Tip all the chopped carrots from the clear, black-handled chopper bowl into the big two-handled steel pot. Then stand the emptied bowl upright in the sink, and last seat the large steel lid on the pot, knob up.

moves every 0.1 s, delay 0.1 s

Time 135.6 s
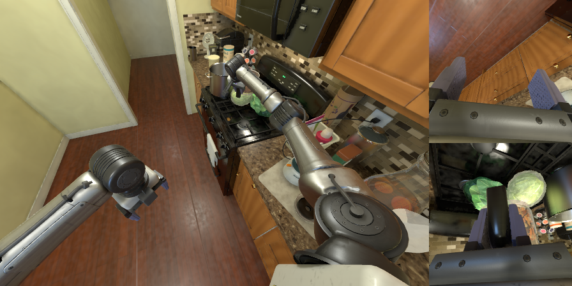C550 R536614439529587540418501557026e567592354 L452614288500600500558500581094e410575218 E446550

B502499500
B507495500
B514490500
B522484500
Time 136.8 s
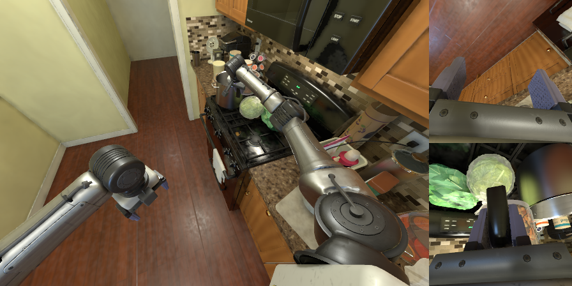C550 R536614439529587541418500557026e568592351 L452614288500600500558500581094e411575215 E446550

B558458500
B558458500
B556460500
B553462500
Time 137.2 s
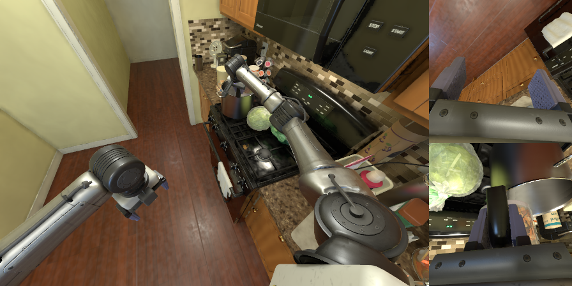C550 R536614439529587541418501557026e568592351 L452614288500600500558500581094e411575215 E446550

B549464499
B545467499
B541471500
B535475500
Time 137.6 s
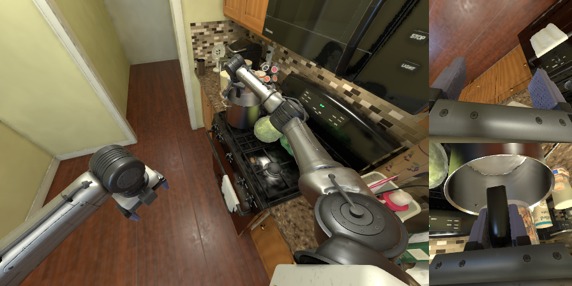C550 R536614440529587541418500557026e568592352 L452614288500600500558500581094e411576216 E446550

B528480500
B520486500
B513491500
hold
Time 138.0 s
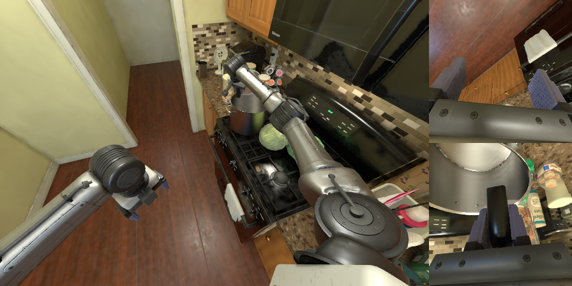C550 R536614440529587541418500557026e567592353 L452614288500600500558500581094e410576217 E446550

hold
hold
hold
hold
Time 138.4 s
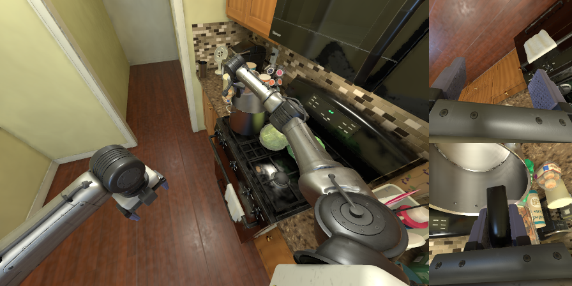C550 R536614439529587541418501557026e567592354 L452614288500600500558500581094e410575218 E446550

hold
hold
R495497501502501503500
R490494502504503506500
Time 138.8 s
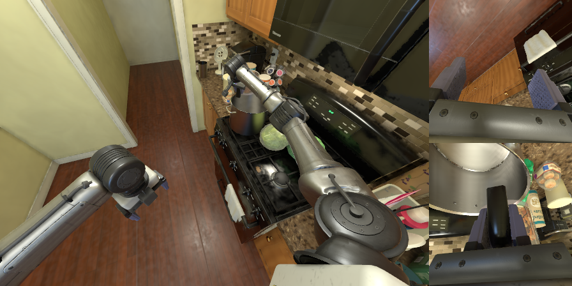C550 R535614439527587541418499557026e567592354 L452614288500600500558500581094e410575218 E446550

R485491503506504510500
R481489504507505514500
R479488505508505516500
R479488505509506516500
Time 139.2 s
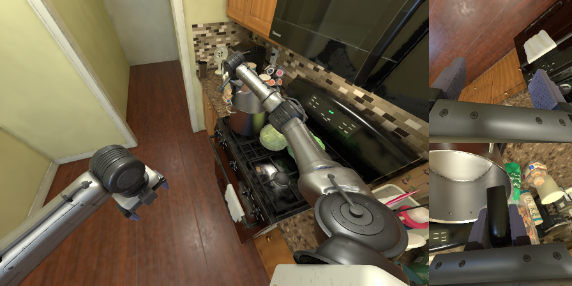C550 R529611441516587546423482562026e566592354 L452614288500600500558500581094e410575218 E446550

R481489504509506515500
R482489504509506515500
R484489505510506515500
R485490506510506515500
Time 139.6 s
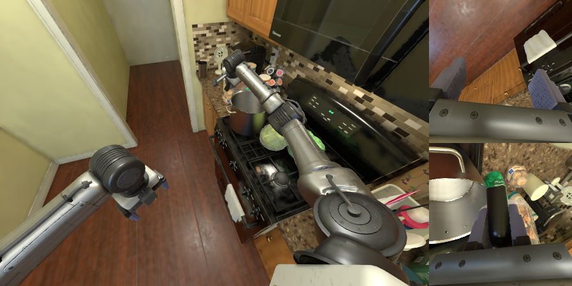C550 R521607442500583556436457564026e566594354 L452614288500600500558500581094e410575218 E446550

R487491505510506515500
R489492504511506515500
R492492504511506514500
R496494504511506514500
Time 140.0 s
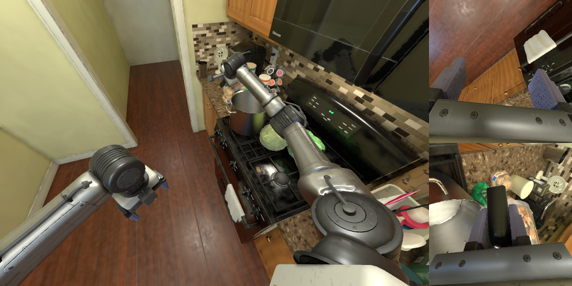C550 R515603445487571569457433561026e570598353 L452614288500600500558500581094e410575218 E446550

R500495504512506514500
R504496504512506514500
R507496503512506513500
R508497502512506513500
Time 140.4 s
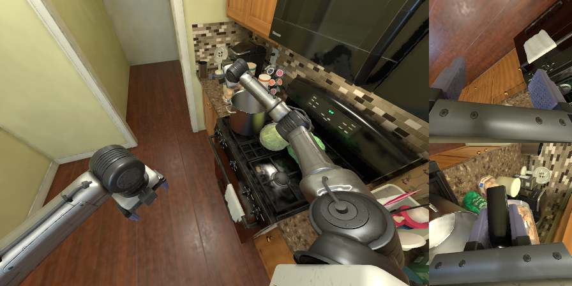C550 R516602446480558579475419553026e575601351 L452614288500600500558500581094e410575218 E446550

R509498501513506513500
R510499501513506512500
R510501500513506512500
R510501499513506512500
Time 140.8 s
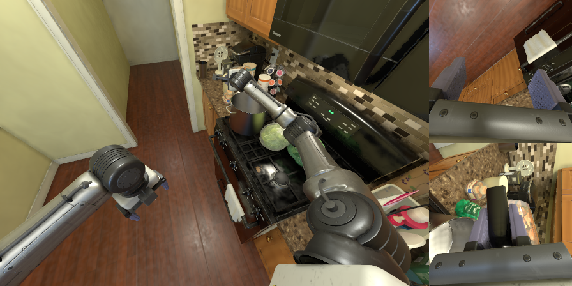C550 R520602446479536591499407536026e584606347 L452614288500600500558500581094e410575218 E446550

R510501498513506511500
R509501497513505510500
R508500497513505510500
R509498497513505510500
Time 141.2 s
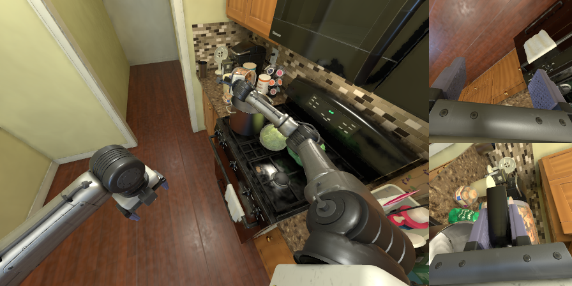C550 R524603445481518597515403521026e587613343 L452614288500600500558500581094e410575218 E446550

R508496497513505509500
R508495497513506508500
R507494497514506508500
R507493496514505509500
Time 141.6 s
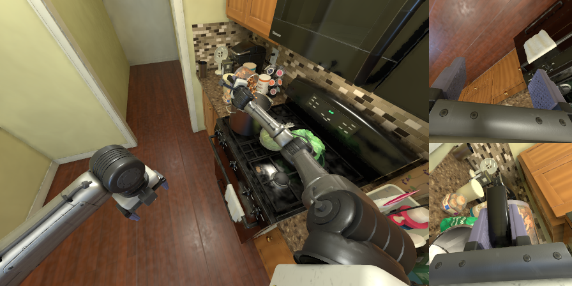C550 R527602444488498599529404502026e584624338 L452614288500600500558500581094e410575218 E446550

R507494496514505508500
R507495495514506508500
R507496495514506508500
R506496494514505507500
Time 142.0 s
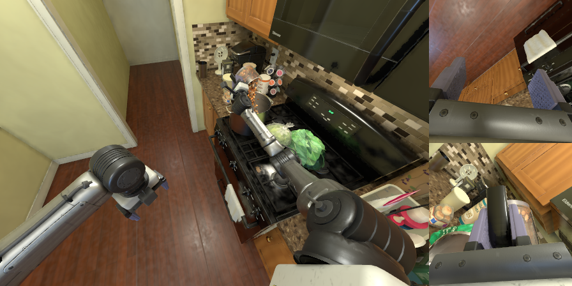C550 R530599441497478597541411481026e574636332 L452614288500600500558500581094e410575218 E446550

R506497494514505507500
R506498494514505507500e471514488
R505500493514506507500
R505499492514505506500
